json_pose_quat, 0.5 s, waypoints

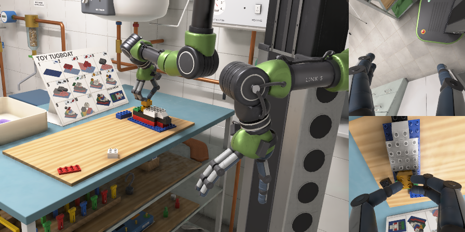R 166 -573 105, -1 1 -100, 86 51 0, 14, tips 0 -16 129, 12 15 130, -12 15 131. L 148 221 140, 28 0 -96, -96 0 -28, 126, tips 0 75 145, 12 -74 147, -12 -74 147. Base. Camera 470 819 529, -28 -90 -32, -96 28 5
{"right": {"position": [0.166, -0.573, 0.105], "rotation": [0.005, -0.494, -0.870, -0.001], "gripper": 0.014, "thumb": [0.000, -0.016, 0.129], "index": [0.012, 0.015, 0.130], "middle": [-0.012, 0.015, 0.131]}, "left": {"position": [0.148, 0.221, 0.140], "rotation": [0.100, -0.700, 0.700, -0.099], "gripper": 0.126, "thumb": [0.000, 0.075, 0.145], "index": [0.012, -0.074, 0.147], "middle": [-0.012, -0.074, 0.147]}, "base": [0.000, 0.000, 0.000]}

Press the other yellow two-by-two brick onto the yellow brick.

{"right": {"position": [0.167, -0.574, 0.093], "gripper": 0.000, "thumb": [0.000, -0.009, 0.125], "index": [0.012, 0.010, 0.128], "middle": [-0.012, 0.009, 0.128]}, "left": {"position": [0.148, 0.222, 0.140]}}
